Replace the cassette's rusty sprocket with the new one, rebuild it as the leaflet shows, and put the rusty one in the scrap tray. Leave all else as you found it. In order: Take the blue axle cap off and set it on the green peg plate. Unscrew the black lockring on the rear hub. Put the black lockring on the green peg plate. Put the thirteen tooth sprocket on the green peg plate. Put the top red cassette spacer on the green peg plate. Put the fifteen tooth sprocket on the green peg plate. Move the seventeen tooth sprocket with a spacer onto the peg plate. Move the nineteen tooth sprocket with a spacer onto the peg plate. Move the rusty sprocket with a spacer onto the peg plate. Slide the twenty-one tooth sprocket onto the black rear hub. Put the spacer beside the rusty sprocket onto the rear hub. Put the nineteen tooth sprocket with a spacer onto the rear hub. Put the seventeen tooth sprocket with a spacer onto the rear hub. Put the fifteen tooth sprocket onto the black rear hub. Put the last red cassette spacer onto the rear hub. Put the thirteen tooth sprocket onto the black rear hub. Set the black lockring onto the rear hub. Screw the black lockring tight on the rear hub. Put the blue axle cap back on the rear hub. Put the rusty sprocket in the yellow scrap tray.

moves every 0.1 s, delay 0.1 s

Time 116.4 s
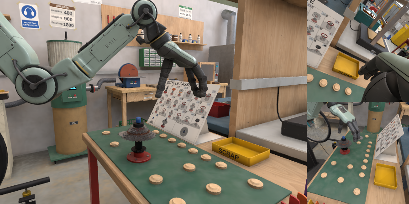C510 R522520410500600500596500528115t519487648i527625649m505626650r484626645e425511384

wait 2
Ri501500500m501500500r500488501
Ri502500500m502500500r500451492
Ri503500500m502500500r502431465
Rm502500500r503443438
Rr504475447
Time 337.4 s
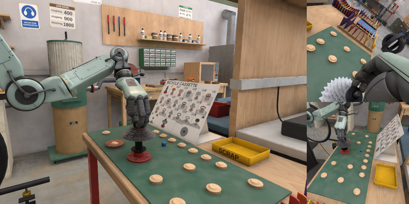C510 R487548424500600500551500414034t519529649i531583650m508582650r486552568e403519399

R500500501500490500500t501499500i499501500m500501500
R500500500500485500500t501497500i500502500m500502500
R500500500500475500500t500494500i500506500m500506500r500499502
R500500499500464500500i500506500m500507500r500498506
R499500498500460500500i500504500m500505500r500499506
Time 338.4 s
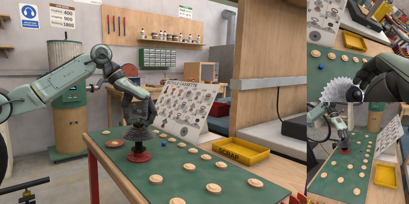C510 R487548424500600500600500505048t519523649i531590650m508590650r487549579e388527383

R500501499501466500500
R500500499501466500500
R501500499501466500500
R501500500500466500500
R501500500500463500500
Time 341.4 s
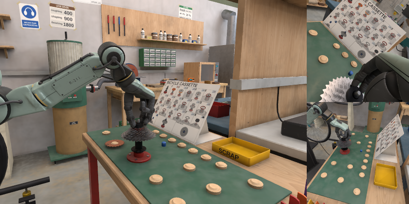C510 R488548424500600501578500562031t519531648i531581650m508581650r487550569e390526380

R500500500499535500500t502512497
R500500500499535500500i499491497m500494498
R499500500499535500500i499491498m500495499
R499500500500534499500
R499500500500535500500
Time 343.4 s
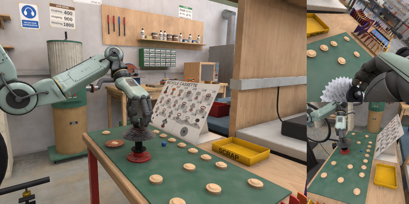C510 R487549424499600500579500438045t519524648i532588650m508588650r487551569e395524392

R500500499501461499500r500499507
R500500499501462499500i500499500r500499506
R500500499501463500500r500498505
R500500499501465500500
R501500500501466499500
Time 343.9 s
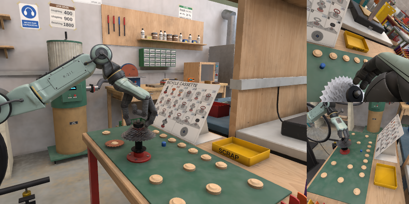C510 R487549424499600500600501508049t519522648i531590650m508590650r487549579e388527382

R501500500501466499500
R500500499501466500500
R501500499500466500500
R501500500500465500500
R501500500501463501500
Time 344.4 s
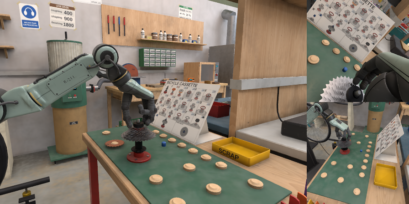C510 R488549423501600499574500568049t519522648i531590650m508590650r487548579e394526380

R501500499501461501500
R501499499500459501500
R501499500500458501500
R501499500500457501500
R501500500500460501500
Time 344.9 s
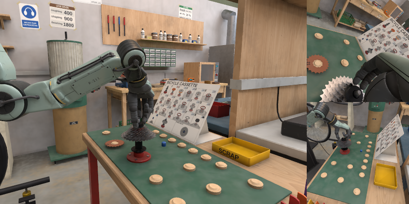C510 R488549423501600500505500600049t519522648i531590650m508590650r487548579e413518380

R501499501500470501500
R500499501500482501500t500502500i500497500m500497500
R499499500500491501500t500505500i500494500m500494500
Rt500509500m500491500
Rt500504500i500495500m500495500
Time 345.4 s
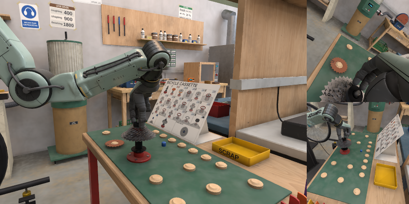C510 R488548424500600500464500593041t519526648i531585650m508586650r487548579e422513382

Rt500503500i500495500m500495500
Rt500503500i499500500m500500499
Rt500499500
R500500499500502500500t501507498i499494498m500495498r500500499
R500500500500508500500t501517495i499488497m500489497r500500497
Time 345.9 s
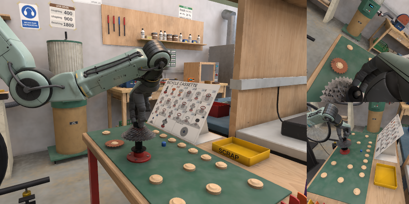C510 R488548424500600500466500594034t520530648i530584650m508583649r487548579e422513382

R500500500500518500500t502527492i499484496m499485495r500500496
R500500499500531500500t503527492i498484496m499486495r500500496
R500500499500540500500i498485496r500500497
R499500499500543500500t503525493i498486497m500488496r500500497
R499500499500542499500t502523493i498487497r500501497
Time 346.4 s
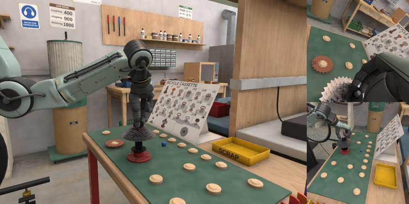C510 R488548423499600500526500597031t520532648i531582650m508581649r487548574e406521380

R499500500500540499500t502521494m500489496r500501497
R499500500500539499500t502519495i498488497m500490497r500501497
R499500500499537499500t502518495i498489497r500501497
R499500500499535500500t501517495m500491497
R499500500500534500500t501516496i498490498r500501498
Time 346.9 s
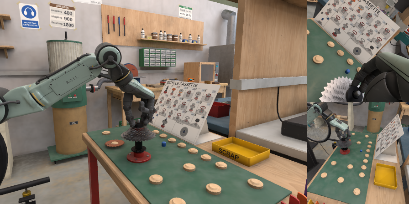C510 R488548423499600500584500554031t520531648i531582650m508581650r487550569e390526380

R499500500500534500500r500502499
R499500500499535500500
R500500501499535500500t502516496m500492497
R500500501499535500500t501515496
R499500501499535500500
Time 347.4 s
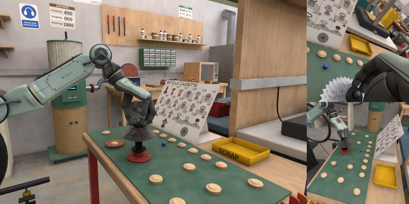C510 R487548424500600501599500489032t519531648i530582650m508581649r487552568e388526384

R500500501499537500500
R500500501500539500500
R500500501500541501500
R500500501499539501500t503517496
R500500501499530501500
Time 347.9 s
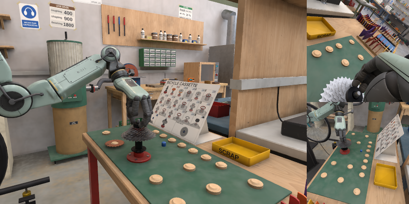C510 R487548424501600501571500429032t519531648i530582650m508581649r487552568e396523394

R500500501500519501500t502511498i499494499m500495499
R500500500500509501500t500503500i500499500m500499500
Rt500499500i500501500m500501500
R500501501500497501500
R500501501500493501500t500499500i500501500
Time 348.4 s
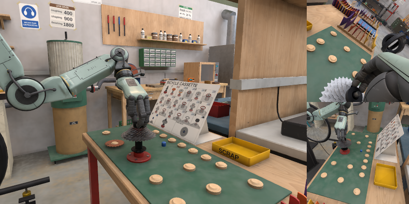C510 R487548424500600500551500414035t519529648i531583650m508582650r487552568e403519400

R500501500500488500500t500499500m500501500
R500500500500481500500t500496500i500503500m500503500
R499500500500470500500t500494500i500507500m500508500r500498504
R499500499500462500500t501495500i500506499r500499506
R499500498501460500500i500503499m500504500r500499506
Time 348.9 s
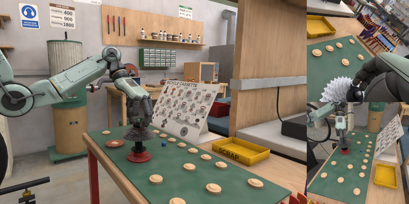C510 R487549424499600499585500448047t519524648i531590650m508590650r487550571e394524391

R500500498501460500500r500499506
R500500499501462499500m500499500r500498505
R500500500501465499500r500499504
R500500500501466500500
R501500499501466500500i500499500
